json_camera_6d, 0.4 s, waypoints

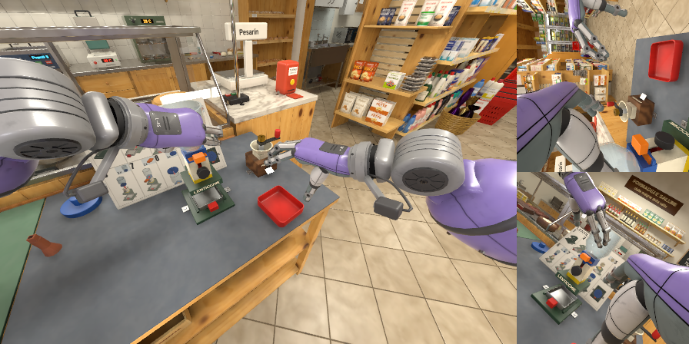R 67 14 386, -38 48 79, -70 -70 9, 96, tips 15 -12 123, 21 106 124, 4 106 125, -13 107 122. L -148 -63 375, -22 -2 97, -96 20 -21, 96, tips 15 12 123, 23 -104 125, 6 -106 126, -10 -40 66. Base. Head 0 41. Camera 497, 0 -75 -66
{"right": {"position": [0.067, 0.014, 0.386], "rotation": [-0.600, 0.523, -0.605, -0.704, -0.705, 0.089], "gripper": 0.096, "thumb": [0.015, -0.012, 0.123], "index": [0.021, 0.106, 0.124], "middle": [0.004, 0.106, 0.125], "ring": [-0.013, 0.107, 0.122]}, "left": {"position": [-0.148, -0.063, 0.375], "rotation": [0.194, 0.979, 0.059, -0.955, 0.203, -0.215], "gripper": 0.096, "thumb": [0.015, 0.012, 0.123], "index": [0.023, -0.104, 0.125], "middle": [0.006, -0.106, 0.126], "ring": [-0.010, -0.040, 0.066]}, "base": [0.000, 0.000, 0.000], "head": [-0.002, 0.721]}

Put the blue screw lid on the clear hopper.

{"right": {"position": [0.067, 0.014, 0.386], "rotation": [-0.600, 0.523, -0.606, -0.704, -0.705, 0.089], "gripper": 0.096, "thumb": [0.015, -0.012, 0.123], "index": [0.021, 0.106, 0.124], "middle": [0.004, 0.106, 0.125], "ring": [-0.013, 0.107, 0.122]}, "left": {"position": [-0.165, -0.062, 0.367], "rotation": [0.252, 0.967, 0.041, -0.929, 0.253, -0.269], "gripper": 0.096, "thumb": [0.015, 0.004, 0.124], "index": [0.024, -0.102, 0.125], "middle": [0.006, -0.103, 0.125], "ring": [-0.010, -0.040, 0.066]}, "base": [0.000, 0.000, 0.000], "head": [-0.002, 0.720]}
